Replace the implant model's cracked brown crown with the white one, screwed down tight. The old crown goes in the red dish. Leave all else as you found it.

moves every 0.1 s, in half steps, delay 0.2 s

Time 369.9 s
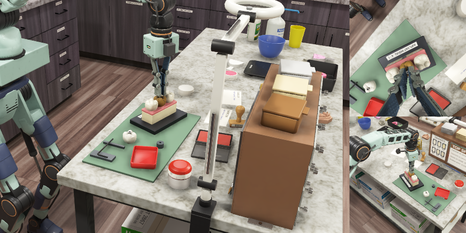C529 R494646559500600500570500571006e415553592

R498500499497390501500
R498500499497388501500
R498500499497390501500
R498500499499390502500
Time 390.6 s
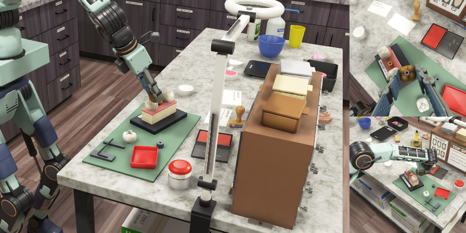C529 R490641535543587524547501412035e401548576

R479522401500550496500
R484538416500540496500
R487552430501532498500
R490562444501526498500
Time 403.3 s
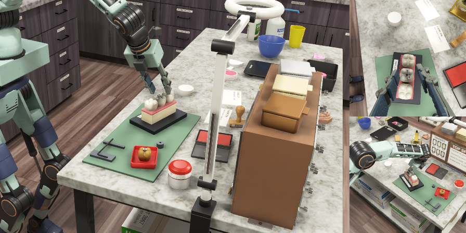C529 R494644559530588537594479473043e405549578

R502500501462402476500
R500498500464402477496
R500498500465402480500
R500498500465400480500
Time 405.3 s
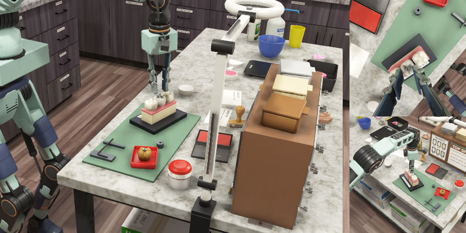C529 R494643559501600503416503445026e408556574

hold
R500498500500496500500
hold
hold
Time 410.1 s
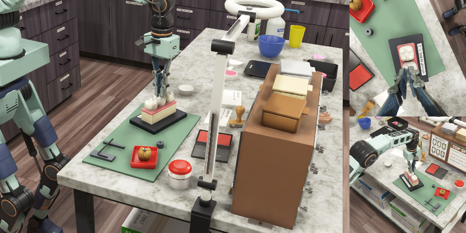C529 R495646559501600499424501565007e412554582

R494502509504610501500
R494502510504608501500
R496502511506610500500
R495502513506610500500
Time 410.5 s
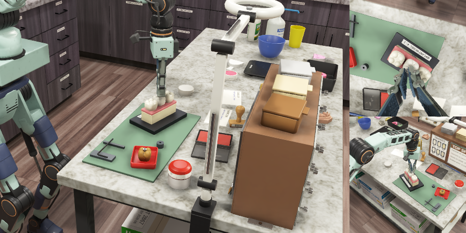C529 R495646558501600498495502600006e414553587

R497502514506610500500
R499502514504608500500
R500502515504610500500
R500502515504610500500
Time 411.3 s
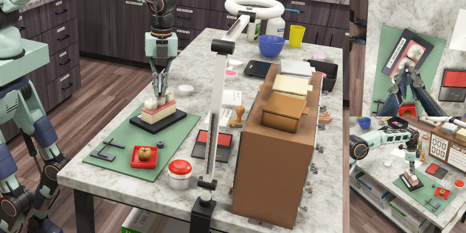C529 R494646558500600499600500500006e418553596

R501504509503610499500
R501504507503612499500
R503506508504606500500
R501506507504592501500
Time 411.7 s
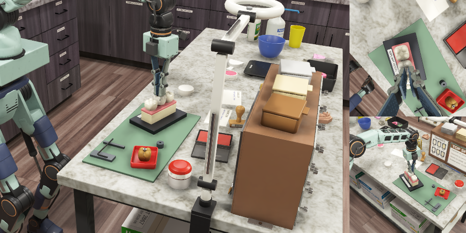C529 R494646559501600499562499422007e420554602

R501508507504572501500
R501508507502542501500
hold
hold
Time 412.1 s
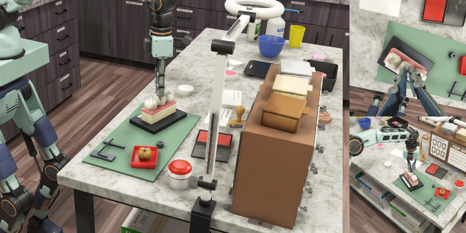C529 R494646559500600499510499401007e421555604

R502502501500500500500
hold
hold
hold
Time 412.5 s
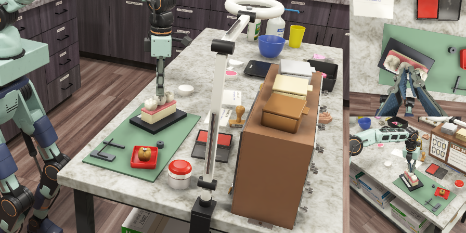C529 R494646559501600498504498400007e421555605

R500500500500500500500
hold
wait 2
R502500501500500500512
hold
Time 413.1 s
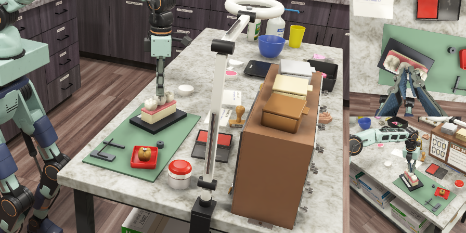C529 R494646558501600498504498400007e421554605

hold
hold
R498500499
R497496501502500501500
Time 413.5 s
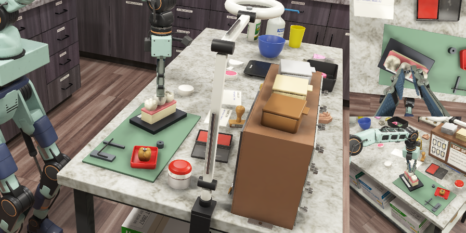C529 R495646559501600498504498400019e421555605

R499490504504500501504
R500484504
R499480502
R500484500
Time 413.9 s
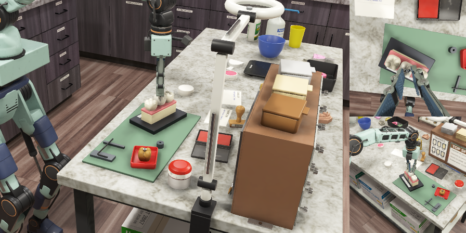C529 R494644559500600500504500400021e421554605

R500492500
hold
hold
hold
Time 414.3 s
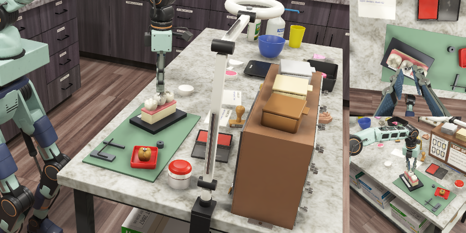C529 R494642559500600500504500400023e421554605

hold
R501502498506490496503
R499502497510478491510
R497502497516462483500
R498504499520450476518
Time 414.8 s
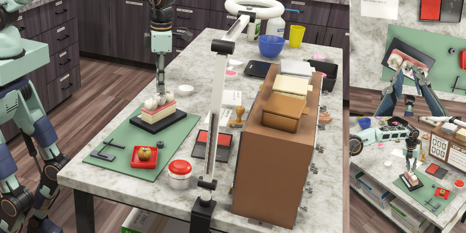C529 R494642559503600504512503401023e419553602

R499504497522442466500
R499506497521438459524
R497504497516440459500
R497502497513448462505
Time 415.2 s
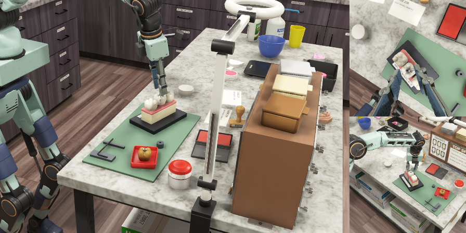C529 R494643559521595524553510416046e412549591

R501502498508462469500
R500502500504476478500
R499502502503488488500
hold
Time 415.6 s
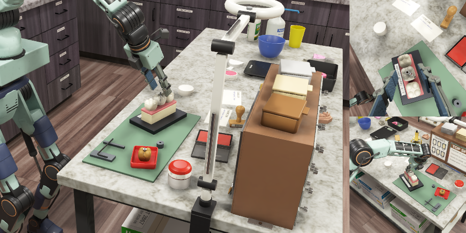C529 R494643559532587538575502434051e407549582

hold
hold
R500482500498496499500
R500464500493488497497
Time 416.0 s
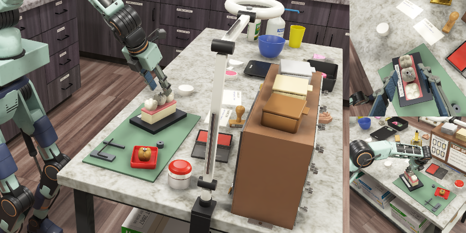C529 R494644559534585540577500436051e406549580

R501466503476466490500
R502480505458440485497
R503490508448422484500
R503494508446412485497
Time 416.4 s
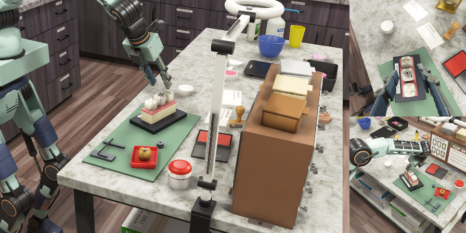C529 R494638559531588536587489452046e405547582

R502498505449410488500
R504500506449408493500
R501502507451406498497
R503500508454404503495
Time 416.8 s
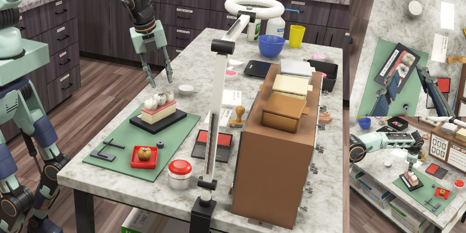C529 R494637560524595518593472523043e404543588

R502500505455404506500
R504502506457404511497
R503502508459404516500
R503504508460404520497
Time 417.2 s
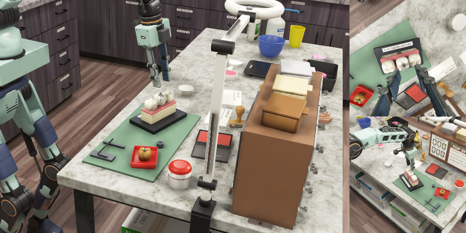C529 R495637562516599497544496589034e406542594

R501502507462404524500
R501502507465406529500
R501502507467406534500
R503504508469406539495
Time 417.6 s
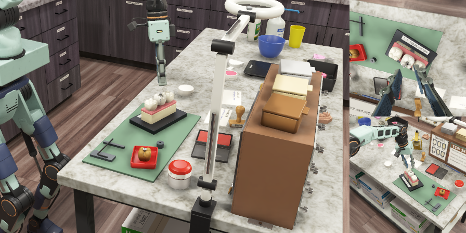C529 R495638563509598480482521596031e407542598

R502504505471408545500
R502504505472410547500
R500504504477418547500
R501508503480430544500
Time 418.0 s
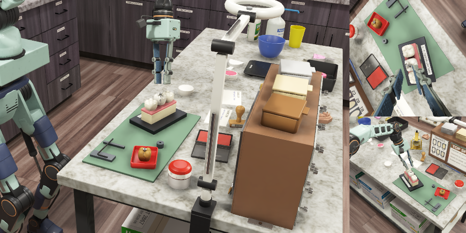C529 R496638564500593462419522554026e412545601

R500514496485454531500
R499520491493474517497
R499514493497490507500
R500506496499498502500
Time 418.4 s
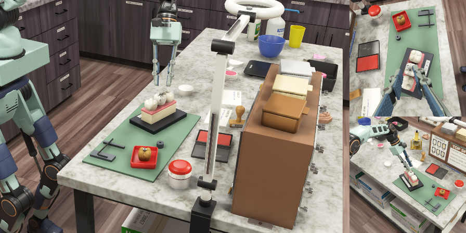C529 R496641564496586450400501510024e417549604

hold
hold
hold
hold
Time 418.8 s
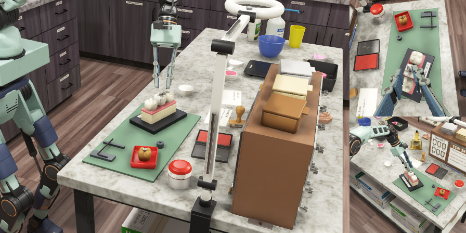C529 R496642563495586449400500509023e417550604

R498504495497498501495
R494510489496496500493
R494514487496498500500
R498514488
R499514491498498499500
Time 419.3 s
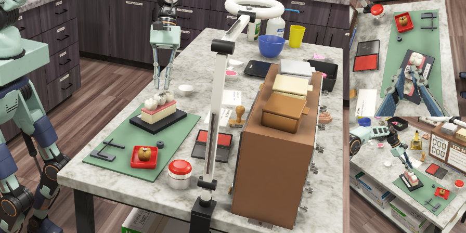C529 R495643562496585448400500507016e417549604

R499512491
R500506496500500500500
hold
hold
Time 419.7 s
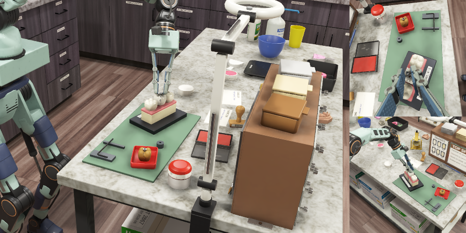C529 R495646560497584446400500506016e417550604

R500498500500500500483
hold
hold
hold
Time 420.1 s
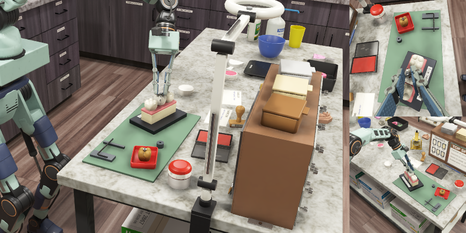C529 R495646560496585447400500507012e417550604

hold
hold
hold
hold
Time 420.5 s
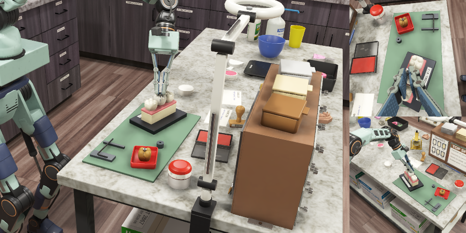C529 R494646559496584447400499506007e417550603

hold
R501498503
R501496503
R502494505
R502492505
R500500500500500500500
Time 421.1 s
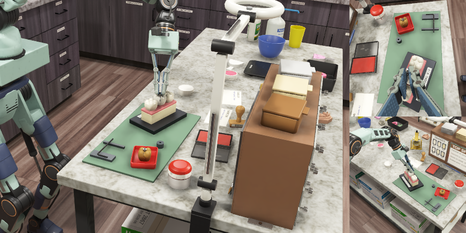C529 R494646559496584447400499506007e417550603

hold
R500502500
hold
hold
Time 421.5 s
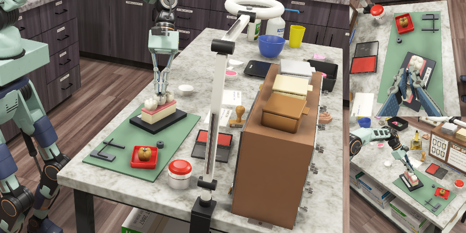C529 R494646559496585447400499506007e417550603

hold
R502502501501478513500
R504502501501452529500
R502500501502442538500
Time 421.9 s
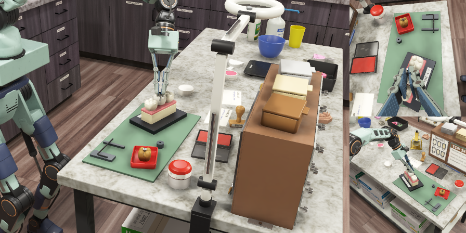C529 R494646559496584446400498504006e417550603

R502500501503450531500
R501500503500492504500
R500500504500538474500
R500500504499562461500
